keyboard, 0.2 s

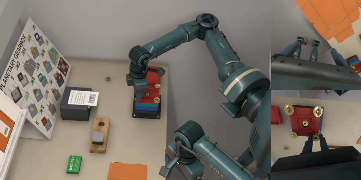R 34 1166 1093, 0 100 0, 22 0 -98, 23. L 153 1022 627, 0 100 0, -54 0 84, 110. Base. Camera 1268, 2 72 69, 100 -2 0

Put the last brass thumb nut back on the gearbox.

R> f2 x10
